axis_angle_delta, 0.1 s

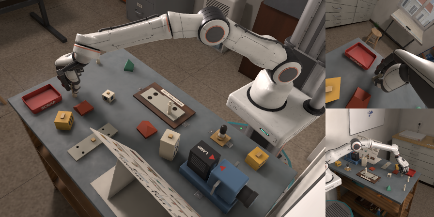R 729 -492 53, 0 0 -100, 21 -98 0, 13, tips 22 48 176, 34 82 178, 9 83 178, -14 57 94, -30 55 85. Camera 964 373 849, -44 -52 -73, -80 60 6

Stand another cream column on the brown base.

gripper: 0.6; thumb: 0.0 0.3 0.0; index: 0.0 -0.4 0.0; middle: 0.0 -0.5 0.0; ring: 0.0 0.0 0.0; little: 0.0 0.0 0.0
